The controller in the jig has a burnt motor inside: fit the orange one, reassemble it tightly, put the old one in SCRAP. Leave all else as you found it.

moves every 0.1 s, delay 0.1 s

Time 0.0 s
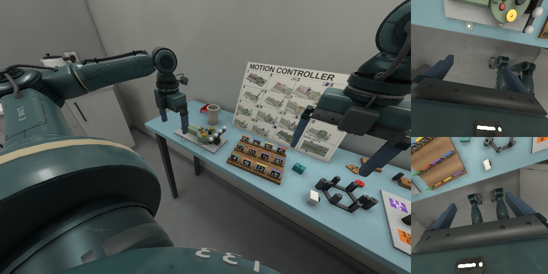C538 R560557300500600500575500434110e600513236 L470576357500600499574499433110e405531322 E542538

hold
E491500
E468501
E435503
E401504
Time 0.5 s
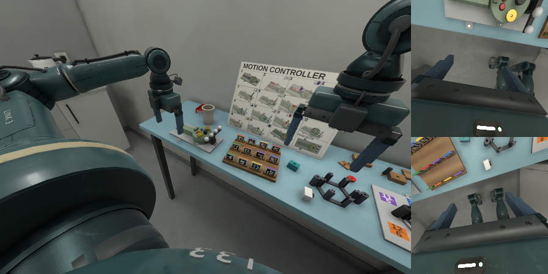C538 R556557303500600500579500439110e599513243 L462576355500600499578499438110e399531315 E538538

E374505
E357506
E355506
E366505
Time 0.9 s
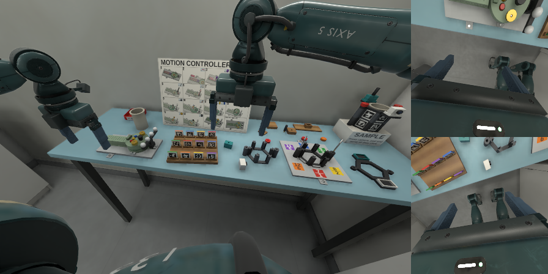C539 R510556322500600500599500485110e578513290 L404575320500600500599499485110e368530255 E508539

E391504
E427503
hold
hold
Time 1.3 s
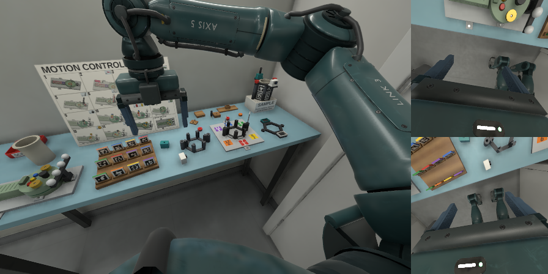C540 R468556318500600500596500529110e543512318 L372575270501600500596499528110e368530196 E483540

hold
hold
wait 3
B500501500
B501503501
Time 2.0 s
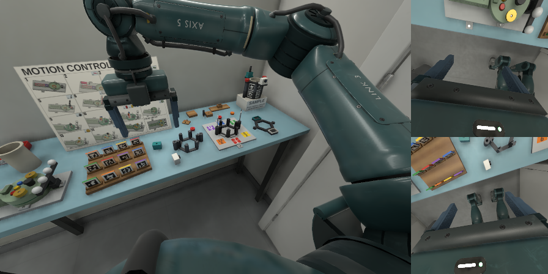C540 R465556316500600500595500532110e540512320 L371575266501600500595499532110e369530192 E481540

B503506502
B504510502
B505513503
B506517504
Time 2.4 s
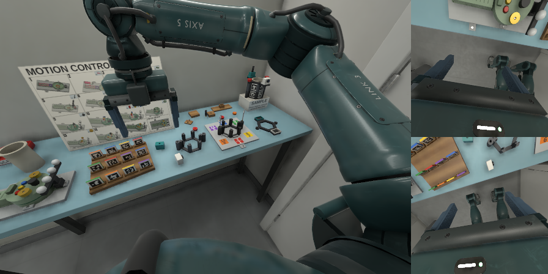C540 R465556316500600500595500532110e541512320 L371575266501600500595500532110e370530192 E481540

B507519504
B509522505
B510525506
B511528506
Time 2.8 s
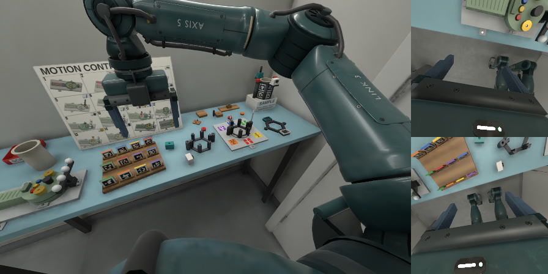C540 R465556316500600500595500532110e541512320 L371575266501600500595500532110e370530192 E481540

B511530507
B512532507
B513534508
B513536508
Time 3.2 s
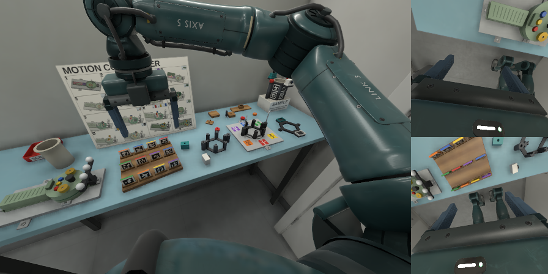C540 R465556317500600500595500532110e542512320 L371575266501600500595500532110e371530192 E481540

B514537509
B515539509
B515540509
B515541509
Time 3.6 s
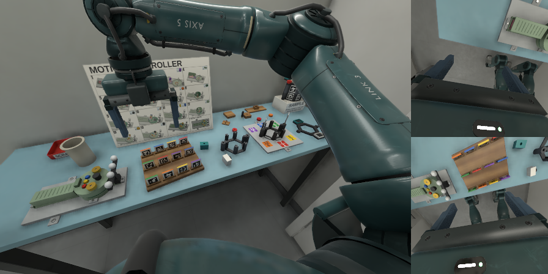C540 R465556316500600500595500532110e542512320 L371575266501600500595500532110e371530192 E481540

B515541510
B516541510
B516541509
B516541509
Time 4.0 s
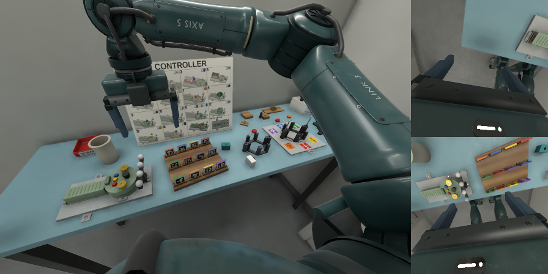C540 R465556316500600500595500532110e543512320 L371575266501600500595499532110e371530192 E481540

B515540509
B515540509
B514539509
B514537509
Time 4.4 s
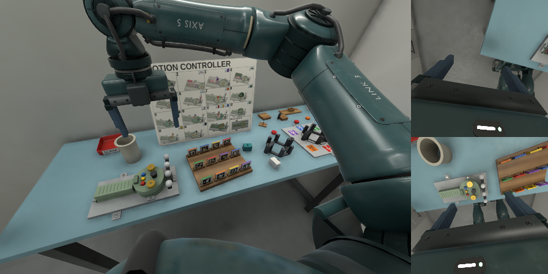C540 R465556316500600500595500532110e542512320 L371575266501600500595499532110e371530192 E481540

B513535509
B513534508
B512532507
B511530506
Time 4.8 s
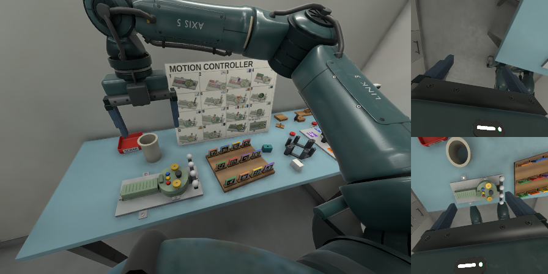C540 R465556316500600500595500532110e542512320 L371575266501600500595499532110e371530192 E481540

B510527506
B510524506
B509521505
B507519504
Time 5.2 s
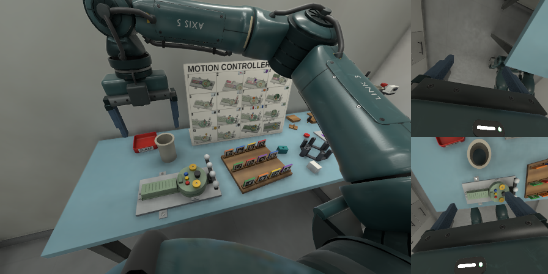C540 R465556316500600500595500532110e541512320 L371575266501600500595499532110e370530192 E481540

B506516504
B505513503
B504509502
B502506501
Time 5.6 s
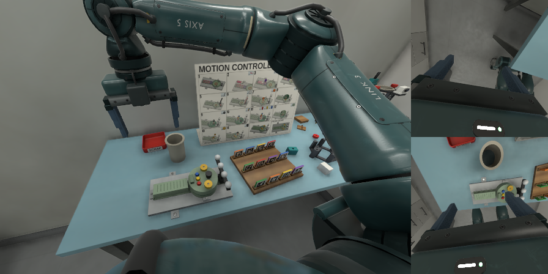C540 R465556316500600500595500532110e541512320 L371575266501600500595499532110e370530192 E481540

hold
hold
hold
hold
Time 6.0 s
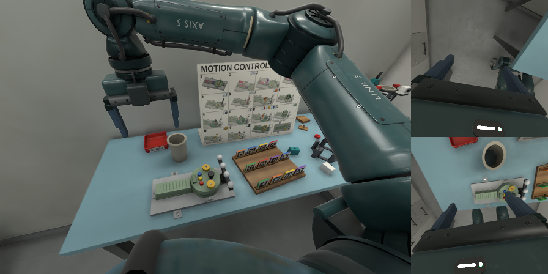C540 R465556316500600500595500532110e540512320 L371575266501600500595499532110e369530192 E481540

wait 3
L501501500
L502502499500499499500
L503503499501498498500e500505497
L503504498501497498500
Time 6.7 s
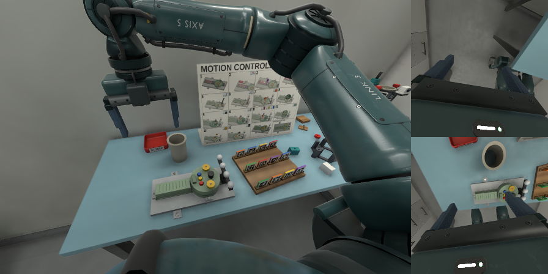C540 R465556316500600500595500532110e540512320 L371575266501600500595499532110e369530192 E481540

L505505498501497498500
L507506499501497497500
L509507500501497496500
L511507501501497496500e499509500
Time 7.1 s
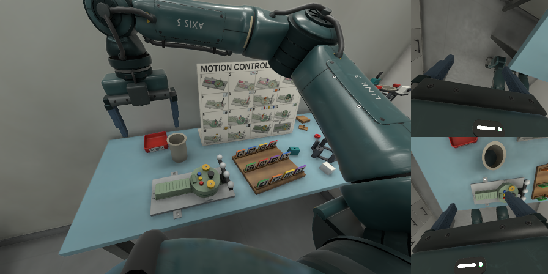C540 R465556316500600500595500532110e540512320 L374577266505600502593495536110e369535191 E481540

L513508503501497496500e498514503
L515508505501498496500e496516505
L517508506500499496500
L519506507500499496500e497516508
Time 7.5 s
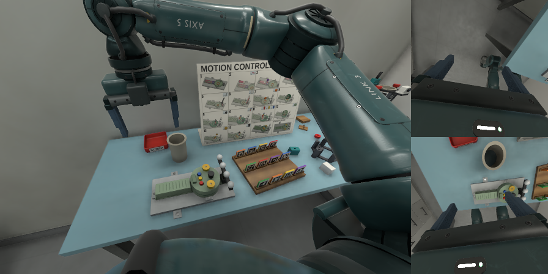C540 R465556316500600500595500532110e540512320 L379580267510599503591489539110e368540191 E481540

Re500498500 L520506509501500496500e497512510
Re500499499 L522504510e497509513
L523502511500502498500e496511516
L523501511500502499500e496508517
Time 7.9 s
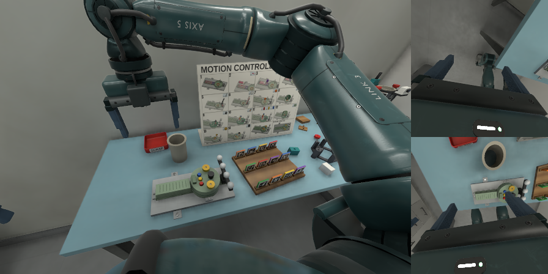C540 R465556317500600500595500532110e540512320 L387583270515599504591485540110e367546196 E481540

L523500511500503500500e496504518
L522499510500503501500e497501519
L521497509499503502500e497499521
L519497508499503502500e498497520
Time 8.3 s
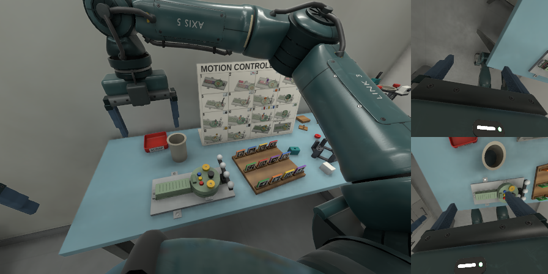C540 R465556316500600500595500532110e540512320 L397582275515599503592485536110e366548204 E481540

L517496507500503503500e498494517
L515496505500503504500e499491517
L512496504499503505500e499493516
L510496503499502505500e499492515
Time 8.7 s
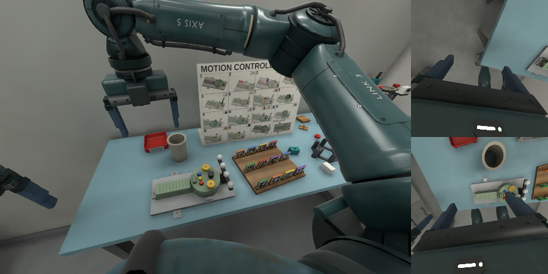C540 R465556317500600500595500532110e540512320 L404581277510599502594490532110e365545212 E481540

Re500500500 L508496503500501504500e500490512
L507496502500501504500e500491508
L505497501499501503500e501491508
L504498501499501503500e501492508
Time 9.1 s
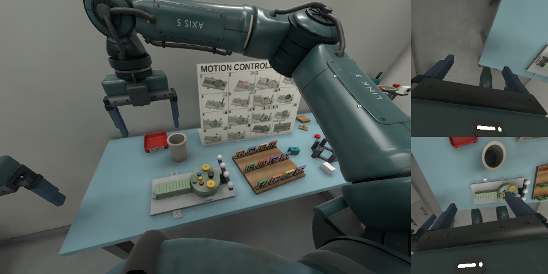C540 R465556316500600500595500532110e540512320 L408579279503600501595496530110e365542217 E481540

L502498501500501502500
L501499500
hold
hold
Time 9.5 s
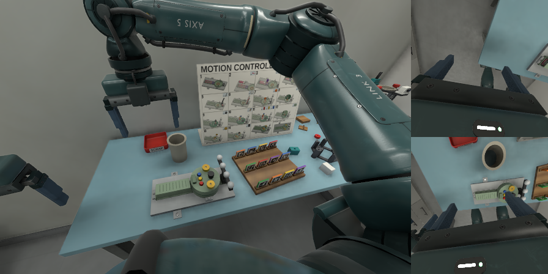C540 R465556316500600500595500532110e540512320 L409579279500600500596500529110e365540219 E481540

R511501499500500500460 L511500503500500500460
R523502498500501500460 L523499508500500501460
R539503497500501500460 L538499513500501501460
R549504496500501500460 L548499516500501500460
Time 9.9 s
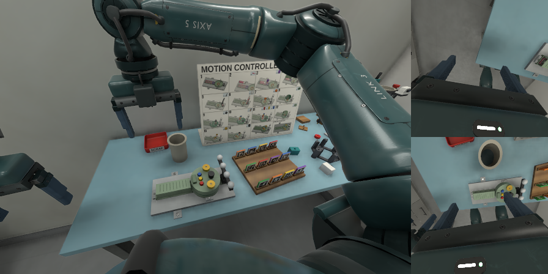C540 R470556316500600500595500532099e545512320 L413579280500600500596500529097e366540224 E481540

R556505495500502500460 L555499518500501500460e517490556
R558506495499502500460 L556498519500501500460
R558505495499502499460 L556498519500501500460
R557505496500501499465 L556499519500501499467
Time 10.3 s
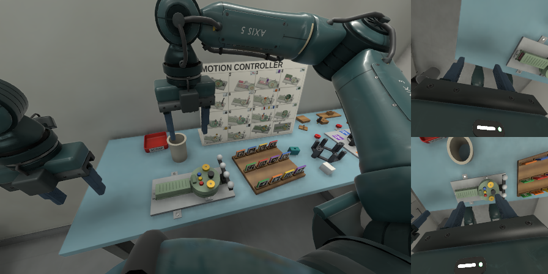C540 R491558314499600500595501530063e566515320 L434578287499600500596501527061e373536246 E481540

R557505495500501499500e555511482 L555499519500501499500
R557506495499502499500 L555498519501502499500
R557505495 L555498519
R558505495500502500500 L556499519500501500500
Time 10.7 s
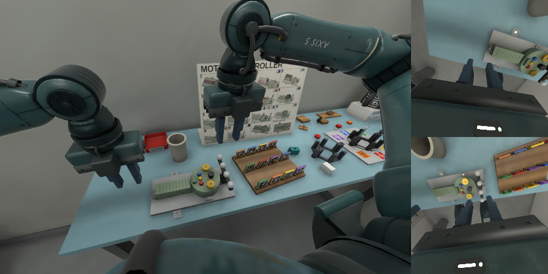C540 R515560312500600500596500528028e589520313 L457578295500600500597500525028e388534267 E481540

R558505495 L555499518500501500500
R558505495500502499500 L555499518
R557505495 L555500518501502500500e551492523
R556505496499502499500 L553501518
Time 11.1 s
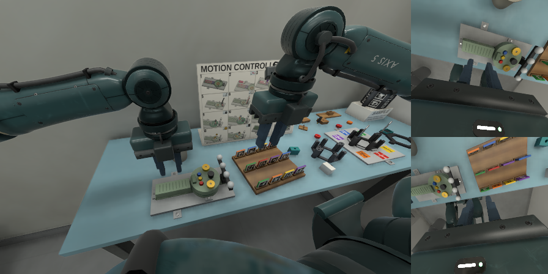C540 R539563310499600500597500525028e610530298 L480577302499600500597501524028e409532282 E481540

R554505496 L548506517
R549505496 L540513514500501499500
R535503497500501499500 L525516509
R521502498 L510515504
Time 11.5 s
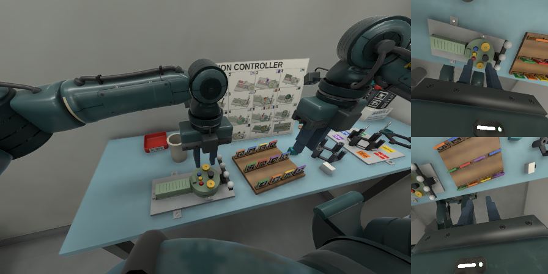C540 R561565309500600500597500524028e623541279 L501580309499600500597501522028e429531288 E481540

R510501499 L501511502
R505500500 L500506500
hold
R501500500
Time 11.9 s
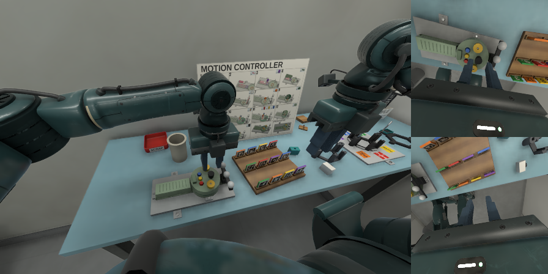C540 R567565308500600500597500523028e625543273 L504584310500600500598500522028e431534289 E481540

hold
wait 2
L499507498
L499514497
L499517498
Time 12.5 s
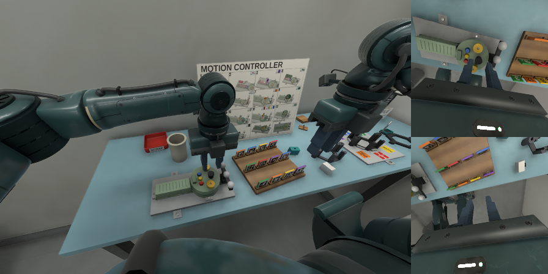C540 R568565308500600500597500523028e625543273 L503585310500600500598500522028e431534289 E481540

L499516499
L500513499
L500509500
L500505500
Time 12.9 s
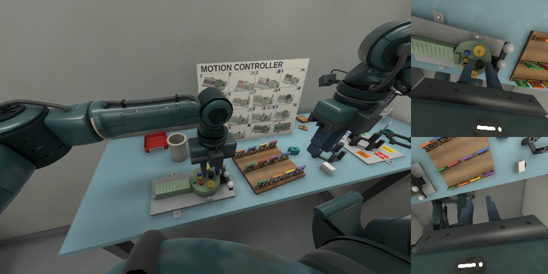C540 R568565308500600500597500523028e625543273 L503592309500600500598500522028e430538289 E481540

hold
L500501500
hold
hold
hold
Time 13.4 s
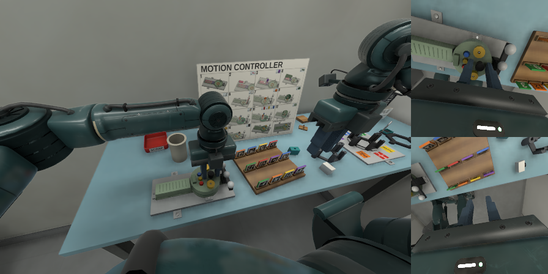C540 R568565308500600500597500523028e625543273 L503593309500600500598500522028e430539289 E481540

L500500500500500500482
hold
hold
hold
hold
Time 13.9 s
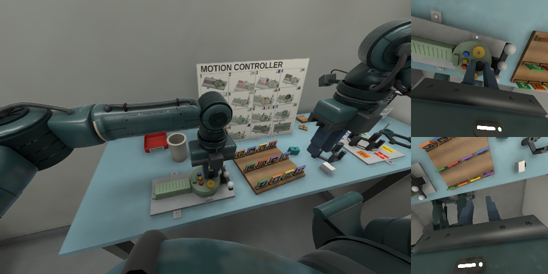C540 R568565308500600500597500523028e625543273 L503593309500600500598500522018e430539289 E481540

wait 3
L499490500
L499480499
L494472497
L487474493e488484496
L473482487e474489493
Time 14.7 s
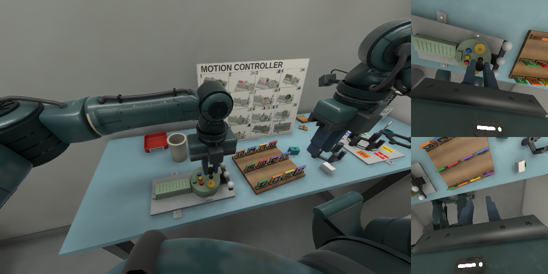C540 R568565308500600500597500523028e625543273 L502587309500600500598500522018e429535289 E481540

L462493480e461496489
L454503476499500500500e454503485
L452509475e452506481
L453513476
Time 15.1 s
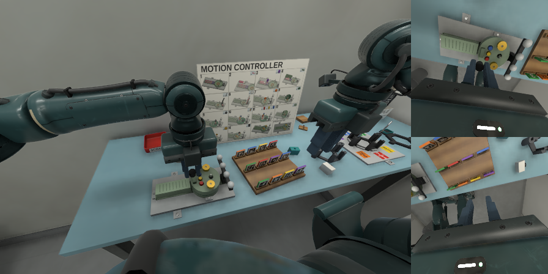C540 R568565308500600500597500523028e625543273 L488582301500600500598500522018e415533284 E481540

L457517478
L466524482
L477530488
L489531494
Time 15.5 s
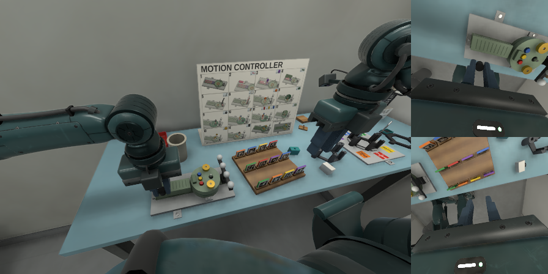C540 R568565308500600500597500523028e625543273 L471589292500600500598500522018e397538275 E481540

L497527498
L500521500
L500514500
L500507501
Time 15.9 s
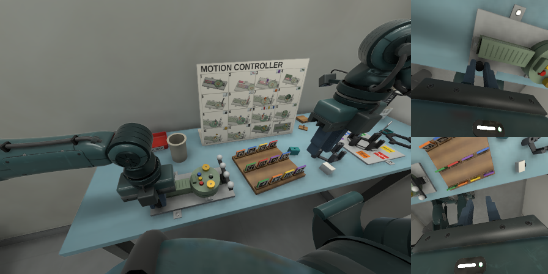C540 R568565308500600500597500523028e625543273 L468601291500600499598500522018e394544274 E481540

L500504500
hold
L500501500
L500501500
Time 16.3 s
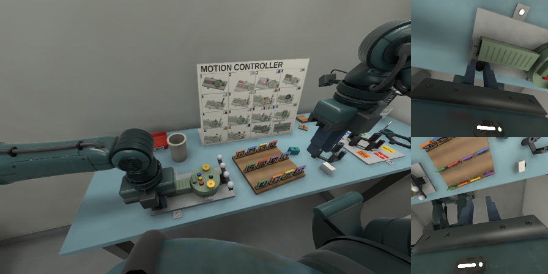C540 R568565308500600500597500523028e625543273 L468603291500600499598500522018e394545274 E481540

hold
hold
L500501500500500500510
hold
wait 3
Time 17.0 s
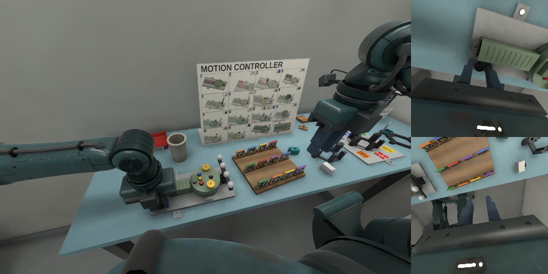C540 R568565308500600500597500523028e625543273 L468603291500600499598500522028e394546274 E481540

hold
L500490500
L501479500500502500500
L503467501500509500500
L506463502500519500500
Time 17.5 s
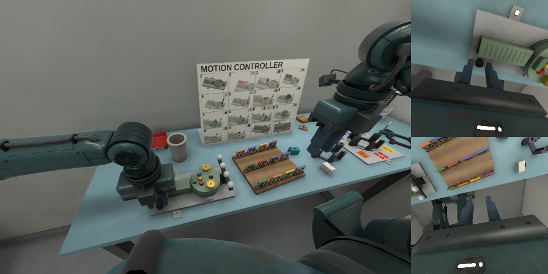C540 R568565308500600500597500523028e625543273 L468598291500600500598500520028e394544274 E481540

L509470503500533500500e510482506
L512481504499544500500
L514490504499550500500
L515495504500552500500
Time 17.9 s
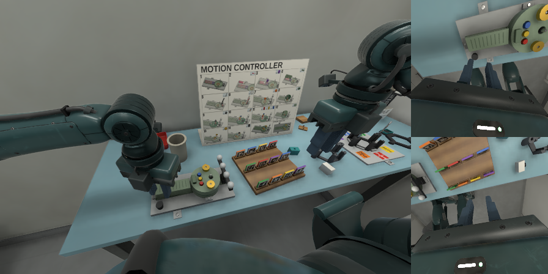C540 R568565308500600500597500523028e625543273 L472587292500600499595500470028e398537276 E481540

L515497504500554500500
L516496505500555500500
L516496505500555500500
L515497505500555500500
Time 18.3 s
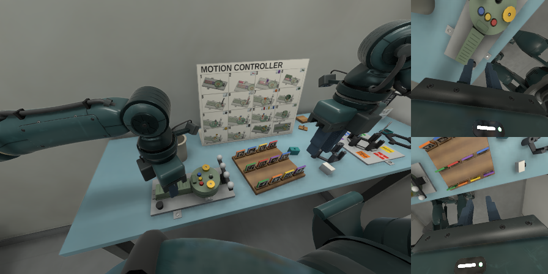C540 R568565308501600500597500523028e625543273 L478585294500600499547500412028e404538280 E481540

L515497505500555500500e514499507
L516496504500556500500
L516496504500555500500
L515496505499555500500
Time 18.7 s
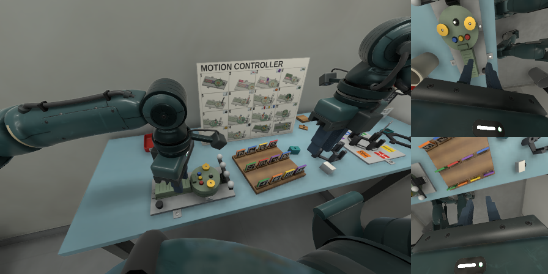C540 R568565308501600500597500523028e625543273 L485583296499600500470499405028e411538283 E481540

L515497505499555500500
L516496505500555500500
L516496504500555500500e514497505
L515497504500555500500e512486503
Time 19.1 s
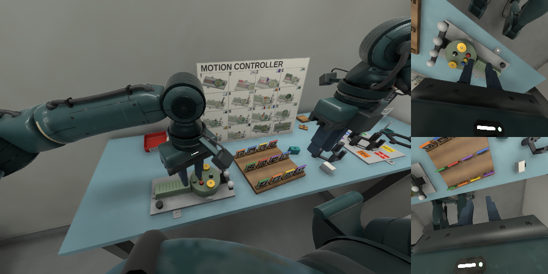C540 R568565308501600500597500523028e625543273 L491581298499600499411499454028e418539286 E481540

L515497505500555499500e514487503
L516496505500555499500e513493503
L515497504499555500500
L515498504500554500500
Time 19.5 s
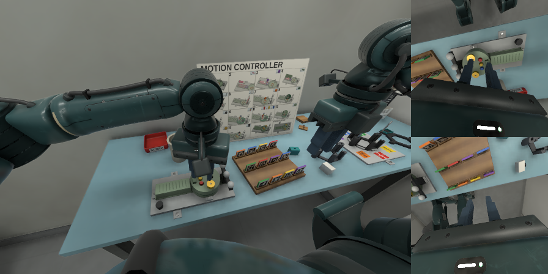C540 R568565308500600500597500523028e625543273 L498580300500600499405500530028e423536288 E481540

L513504504500547500500
L510509503500537500500
L506513502500522500500
L502512501500509499500
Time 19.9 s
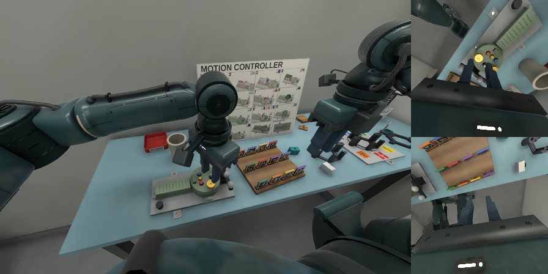C540 R568565308500600500597500523028e625543273 L503582301499600499440500580028e429538289 E481540

L500508500
L499505500
L500502500
L500501500
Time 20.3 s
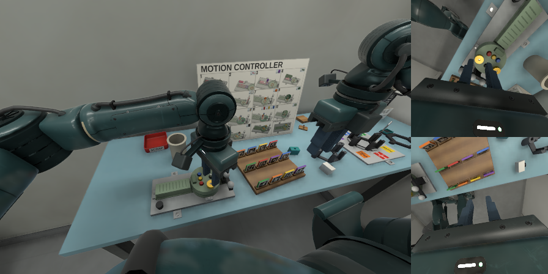C540 R568565308500600500597500523028e625543273 L503586301500600499443500582028e429540289 E481540

hold
hold
L500508499
L500515499
L500517499
